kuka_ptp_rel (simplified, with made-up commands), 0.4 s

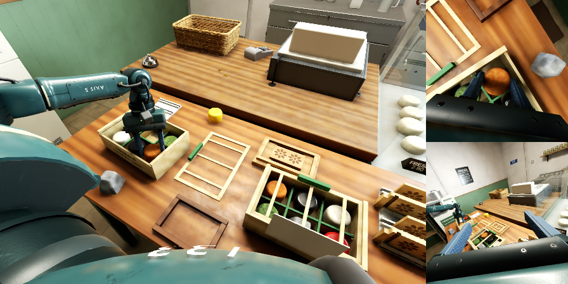R joints -3 38 47 120 -66 79 -36, 379 -343 1208, 63 77 -7, 77 -63 -5, 110. L joints 56 74 -70 91 -83 88 -125, 371 413 927, -25 -21 -94, -65 76 0, 52. Torso joints 470. Base. Head 30 46. Camera 99 40 1399, 60 35 -72, 50 -87 0

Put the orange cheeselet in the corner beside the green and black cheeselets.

L: PTP_REL {A1 -2.13, A2 -1.06, A3 -0.92, A4 -1.35, A5 -0.90, A6 -2.88, A7 -0.86}
L: GRIP(48.9)
